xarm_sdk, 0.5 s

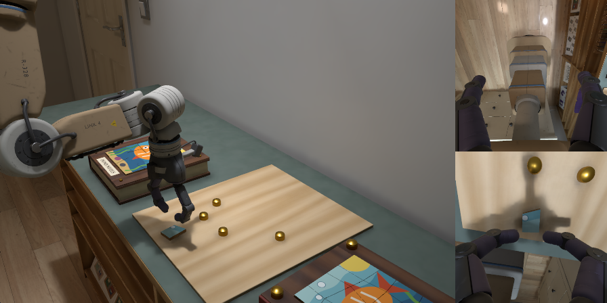R -94 -470 51, 0 0 -100, -99 -17 0, 29, tips 0 -23 130, 0 22 130. L 282 -30 330, 0 0 -100, 0 -100 0, 126, tips 0 75 146, 0 -74 147. Base. Camera -774 -176 551, 76 -48 -44, -55 -84 -3
right.set_servo_cartesian([-93.5, -470.0, 51.4, -179.8, 0.2, -80.4])
right.set_gripper_position(197)
right.move_thumb(0.0, -23.3, 130.0)
right.move_index(0.0, 22.5, 130.3)
left.set_servo_cartesian([282.2, -29.9, 329.7, -180.0, 0.1, 0.0])
left.set_gripper_position(850)
left.move_thumb(0.0, 74.6, 146.0)
left.move_index(0.0, -74.0, 146.6)
base.move(0.0, 0.0, 0.0)

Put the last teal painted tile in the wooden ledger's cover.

right.set_servo_cartesian([-93.5, -470.2, 17.5, -180.2, 0.0, -80.4])
right.set_gripper_position(199)
right.move_thumb(0.0, -23.6, 129.6)
right.move_index(0.0, 22.7, 130.4)
left.set_servo_cartesian([282.3, -30.6, 329.6, -180.0, 0.1, 0.0])
